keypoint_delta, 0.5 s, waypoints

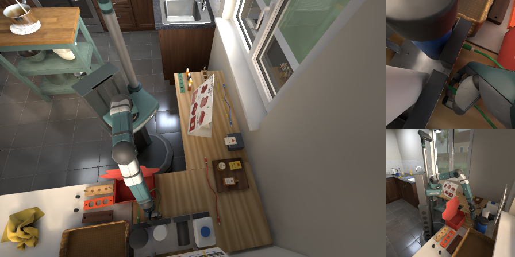R -137 1239 -13, 66 71 -27, -74 67 -5, 2, tips 18 34 106, 19 57 108, 6 45 63. Base. Camera 2037, 6 89 44, 100 -6 0

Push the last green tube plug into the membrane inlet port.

R499499494498503499504497499t503513493i502486490m500500500 B500500500
